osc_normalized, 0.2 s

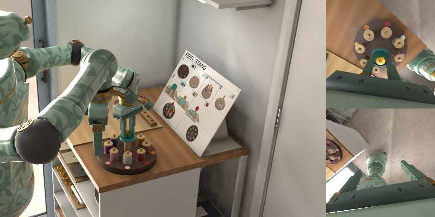R 375 -167 366, 0 0 -100, 0 -100 0, 110. L 447 287 116, 1 0 -100, -67 -74 0, 32. Base. Camera 454 -1327 1086, 6 88 -47, 100 -5 5

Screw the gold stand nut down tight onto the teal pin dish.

[0.000, 0.000, 0.000, 0.000, 0.000, 0.000, -1.00, 0.001, 0.000, -0.002, -0.006, 0.000, 0.645, 0.41, 0.000, 0.000, 0.000]
